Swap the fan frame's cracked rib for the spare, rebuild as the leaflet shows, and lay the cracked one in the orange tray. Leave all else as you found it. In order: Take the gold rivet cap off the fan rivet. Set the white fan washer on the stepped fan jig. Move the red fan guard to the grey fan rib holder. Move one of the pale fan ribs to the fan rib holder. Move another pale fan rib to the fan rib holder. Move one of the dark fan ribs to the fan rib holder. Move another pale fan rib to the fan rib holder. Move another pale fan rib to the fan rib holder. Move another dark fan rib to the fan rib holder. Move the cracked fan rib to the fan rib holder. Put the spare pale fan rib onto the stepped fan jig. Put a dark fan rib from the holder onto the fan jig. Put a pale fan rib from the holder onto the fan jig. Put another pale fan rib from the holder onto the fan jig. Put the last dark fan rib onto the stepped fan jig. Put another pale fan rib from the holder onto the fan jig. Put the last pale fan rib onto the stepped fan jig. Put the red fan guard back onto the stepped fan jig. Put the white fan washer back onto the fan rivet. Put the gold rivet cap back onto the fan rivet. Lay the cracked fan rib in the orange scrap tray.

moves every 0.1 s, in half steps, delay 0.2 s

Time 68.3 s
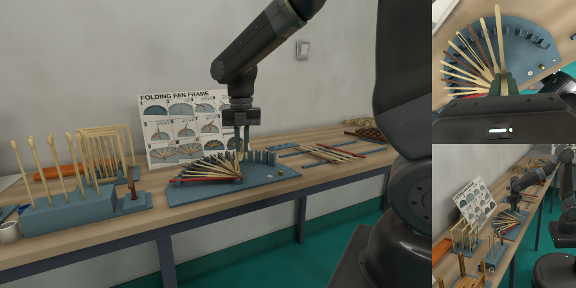C516 R525547401500600501598500481013e566435338

R598500531500476500500
R600500532500476500500
R600500532501476498500
R600504532501476498500
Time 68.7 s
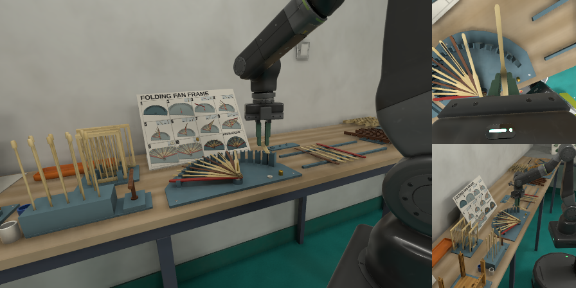C516 R543546407500600500600500497013e573434337

R598514531501476498500
R597524529500478497500
R592534528500478497500
R588542530501478498500
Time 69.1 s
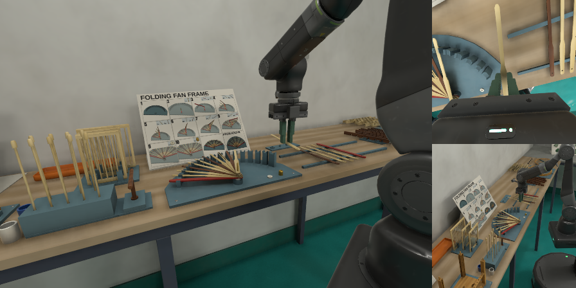C516 R565548414499600500599501514013e578434340

R581546526500480500500
R571546522500482500500
R552544517501488498500
R532542509501492498500
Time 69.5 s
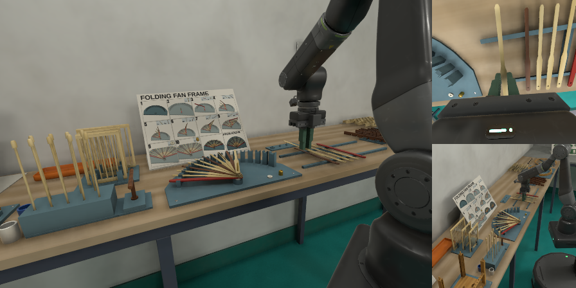C516 R583557420499600500596501529013e580436350

R514534502
R506522500
hold
R498502499500500500510
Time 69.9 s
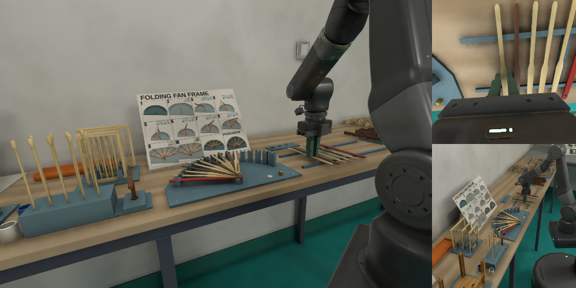C516 R589565422499600500594501534013e582439358

R497500497500500500508
hold
hold
hold
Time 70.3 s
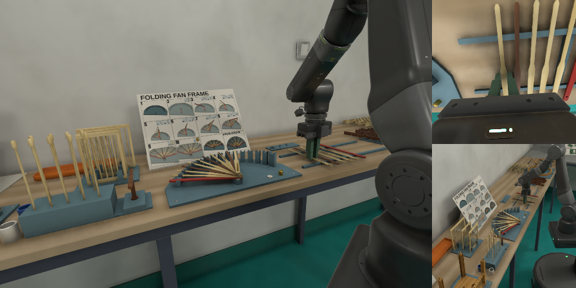C516 R589566422500600500594500534013e582439359

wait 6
R498498499
hold
hold
hold
R500486497
R495474496
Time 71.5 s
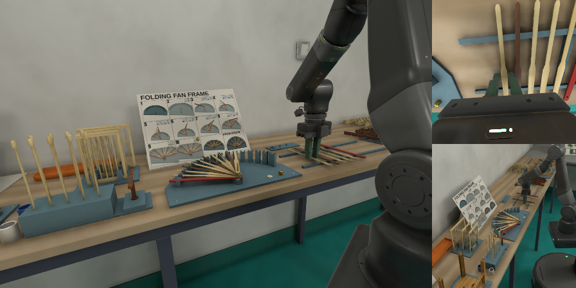C516 R589566422500600500594500534021e581439359

R474460490501504498500
R452450485501508498500
R432444477500512500500
R419446474499514502500
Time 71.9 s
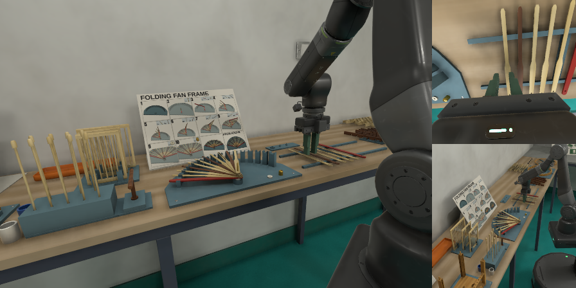C516 R585559421500600501595500532021e581438355

R409454470500516500500
R405462469500516500500
R402474469499516502500
R400486471499516502500
